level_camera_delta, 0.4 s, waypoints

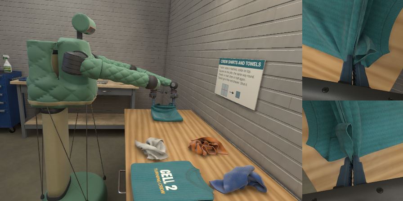R 56 497 1804, 3 96 -27, 10 -27 -96, 5. L 268 497 1835, 4 96 -27, -14 27 95, 4. Base. Camera 1387, 2 24 97, 100 -7 0

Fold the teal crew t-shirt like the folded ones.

R498533516499500499495 L499532513499500500496
